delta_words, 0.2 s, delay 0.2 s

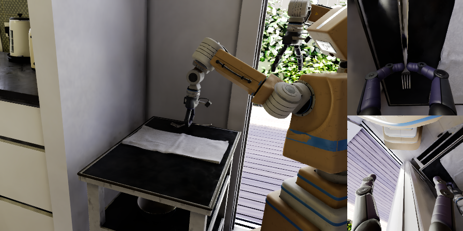R 482 193 1172, 0 100 0, -91 0 -42, 126, tips 0 -74 146, 0 74 147. L 94 488 1219, -5 100 2, -33 0 -94, 3, tips 0 11 130, 0 -8 130. Camera 1182, 2 34 94, 100 -5 0

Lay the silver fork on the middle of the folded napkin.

R right 0 L up 4 close 3t500498499i500503498
